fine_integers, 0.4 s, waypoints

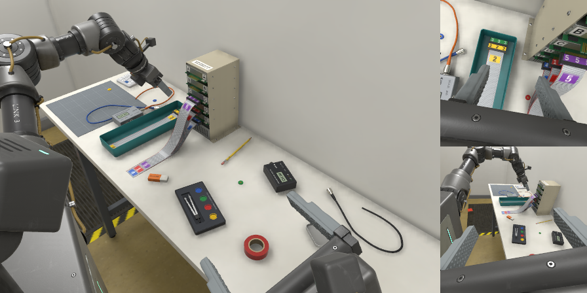R 313 -61 435, 5 98 -20, 94 2 35, 110. L 477 732 182, 52 14 -84, 25 -97 0, 67. Base. Camera 175 -240 748, 36 68 -64, 88 -48 -1
31284,-6138,43519,-11789,-16265,-13796,11000,47699,73154,18224,-29249,-3676,-8473,6749,0,0,0

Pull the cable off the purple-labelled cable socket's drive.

31364,-6126,43478,-11801,-16259,-13796,11000,50490,64533,18078,-29314,-3679,-8382,6749,2,-3,2
